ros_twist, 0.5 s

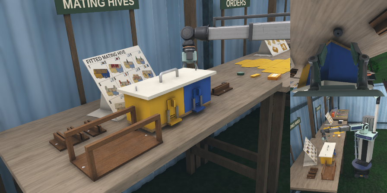R 736 -368 91, 12 32 -94, -93 37 0, 54. Camera 1206 748 408, -19 -93 -31, -97 23 -10

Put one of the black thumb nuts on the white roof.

twist: {linear: {x: 0.001, y: 0.001, z: -0.017}, angular: {x: 0.00, y: 0.00, z: 0.00}}
gripper: {position: 0.054}
